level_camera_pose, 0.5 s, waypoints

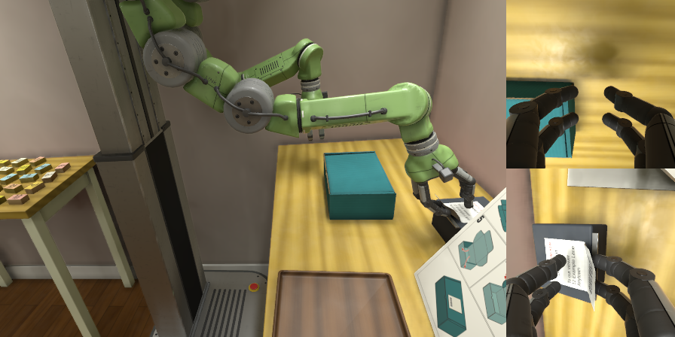R 381 423 584, 40 91 -8, -91 40 1, 29, tips 18 -36 148, 18 8 147, -18 8 146, -18 -47 148. L 169 385 994, 8 100 -1, 13 0 99, 30, tips 18 23 147, 18 -23 146, -18 -23 146, -18 23 146. Base. Camera 521, -5 44 89, 99 10 0
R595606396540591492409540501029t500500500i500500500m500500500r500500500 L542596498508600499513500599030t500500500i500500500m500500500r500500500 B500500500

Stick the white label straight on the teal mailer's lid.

R595606396540591492409540501000t500534496r500525499 L543596499508600499513500599030t500499500m500499500r500500501
